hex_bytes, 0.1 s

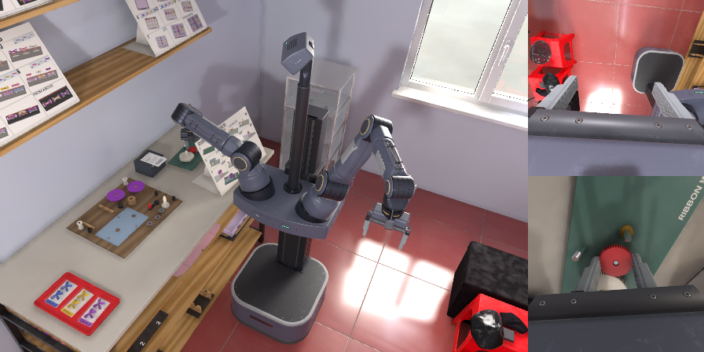R -339 1404 1900, 0 100 0, 100 0 2, 44. L 435 1033 939, 0 100 0, -89 0 45, 110. Base. Camera 1441, 3 64 77, 100 -4 0

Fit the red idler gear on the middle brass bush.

8008008008008008007CB800800800800800800000800800800
